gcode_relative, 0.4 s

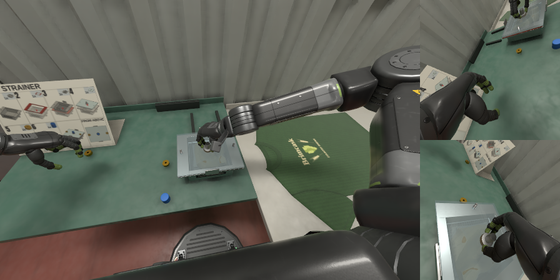R 409 -56 103, 3 2 -100, 71 70 3, 27, tips 15 25 124, 25 67 125, 7 67 125, -10 43 56, -22 42 51. L 391 413 152, 0 0 -100, -71 71 0, 46, tips 15 -17 124, 24 -77 125, 6 -77 125, -10 -40 66, -21 -39 60. Base. Head -9 49. Camera 77 -11 553, 63 -10 -77, -16 -99 0

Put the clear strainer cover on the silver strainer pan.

T1 G91 G1 X0.9 Y0.1 Z2.8 A0.0 B0.0 C0.0 S12.0
T2 G91 G1 X0.3 Y0.2 Z-0.2 A0.0 B0.0 C0.0 S45.6
